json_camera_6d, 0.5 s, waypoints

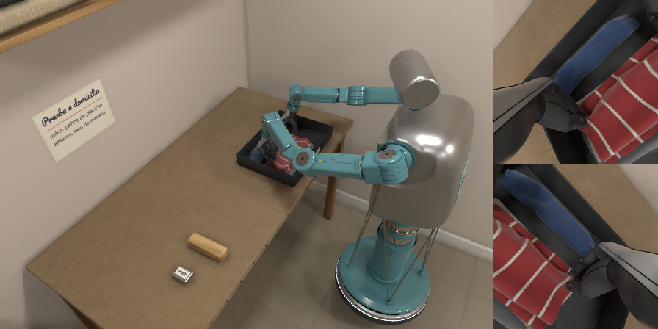R 233 -156 1841, 45 80 39, -71 5 70, 0, tips 15 41 123, 22 53 125, 5 52 124. L 121 -32 1717, 44 81 39, 71 -5 -70, 0, tips 16 -37 126, 22 -49 125, 4 -48 125. Base. Camera 2006, -6 -73 -68
{"right": {"position": [0.233, -0.156, 1.841], "rotation": [-0.543, 0.593, -0.595, -0.712, 0.051, 0.701], "gripper": 0.000, "thumb": [0.015, 0.041, 0.123], "index": [0.022, 0.053, 0.125], "middle": [0.005, 0.052, 0.124]}, "left": {"position": [0.121, -0.032, 1.717], "rotation": [0.546, -0.589, 0.596, 0.713, -0.048, -0.700], "gripper": 0.000, "thumb": [0.016, -0.037, 0.126], "index": [0.022, -0.049, 0.125], "middle": [0.004, -0.048, 0.125]}, "base": [0.000, 0.000, 0.000]}

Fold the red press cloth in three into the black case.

{"right": {"position": [0.230, -0.157, 1.843], "rotation": [-0.543, 0.592, -0.595, -0.712, 0.050, 0.701], "gripper": 0.003, "thumb": [0.015, 0.036, 0.123], "index": [0.021, 0.057, 0.124], "middle": [0.004, 0.058, 0.125]}, "left": {"position": [0.117, -0.033, 1.719], "rotation": [0.546, -0.589, 0.596, 0.713, -0.047, -0.700], "gripper": 0.000, "thumb": [0.016, -0.042, 0.123], "index": [0.021, -0.052, 0.125], "middle": [0.004, -0.053, 0.125]}, "base": [0.000, 0.000, 0.000]}
